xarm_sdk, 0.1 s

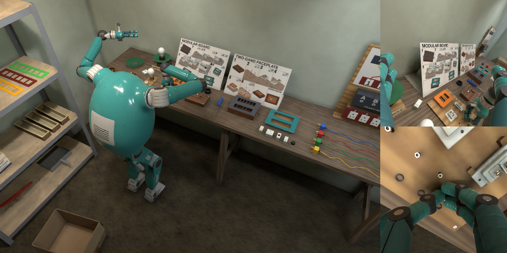R 405 -53 850, 5 -6 -100, 76 -64 8, 0, tips 0 -7 145, 12 5 146, -12 7 147. L 500 281 1193, 64 -76 -7, -70 -62 35, 126, tips 0 75 145, 12 -74 147, -12 -74 147. Base. Camera -862 -991 2171, 58 35 -73, 51 -86 0
right.set_servo_cartesian([405.2, -52.5, 849.9, 175.4, 1.0, 49.6])
right.set_gripper_position(0)
right.move_thumb(0.0, -7.1, 145.3)
right.move_index(11.5, 5.1, 146.2)
right.move_middle(-11.5, 6.8, 146.5)
left.set_servo_cartesian([500.4, 280.7, 1193.3, 101.1, -69.1, 29.8])
left.set_gripper_position(850)
left.move_thumb(0.0, 75.1, 145.4)
left.move_index(11.5, -74.1, 146.5)
left.move_middle(-11.5, -74.1, 146.5)
base.move(0.0, 0.0, 0.0)

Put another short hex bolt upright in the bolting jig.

right.set_servo_cartesian([405.2, -52.6, 849.7, 175.4, 1.0, 49.6])
right.move_thumb(0.0, -4.9, 144.5)
right.move_index(11.5, 3.9, 145.7)
right.move_middle(-11.5, 4.6, 145.8)
left.set_servo_cartesian([500.5, 281.0, 1193.2, 101.1, -69.1, 29.8])
base.move(0.1, 0.0, 0.0)
